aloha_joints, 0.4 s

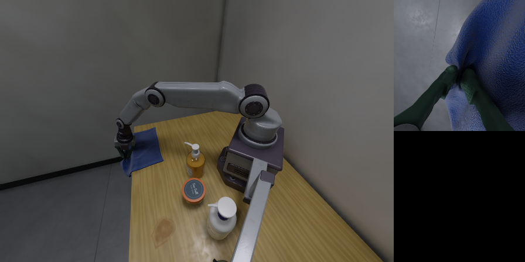R joints -15 87 47 17 32 47, 565 185 730, 20 21 -96, -68 -68 -29, 7. Camera 38 387 1301, 33 -65 -69, -89 -46 0
[-0.262, 1.524, 0.826, 0.289, 0.555, 0.819, 0.07]

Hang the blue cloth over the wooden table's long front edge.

[-0.260, 1.515, 0.852, 0.299, 0.536, 0.806, 0.02]
